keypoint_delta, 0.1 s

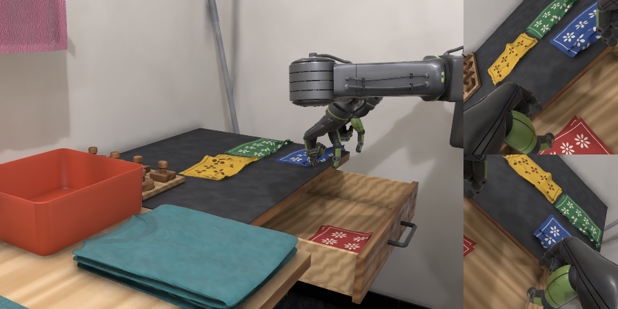R 360 378 1436, 14 99 -9, -92 17 36, 26, tips 15 19 124, 15 75 125, 7 44 74, -10 40 66, -21 39 59. L 257 375 1265, 15 99 -9, 76 -17 -63, 26, tips 15 -18 124, 15 -75 125, 7 -43 74, -10 -40 66, -21 -39 60. Base. Camera 1201, 1 27 96, 100 -2 0

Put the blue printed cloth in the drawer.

R508493544497503502488501506t500500500i500500500m500499500r500500500l501500500 L507495546494502502487499508t500500500i500500500m500500500r500500500l500499500
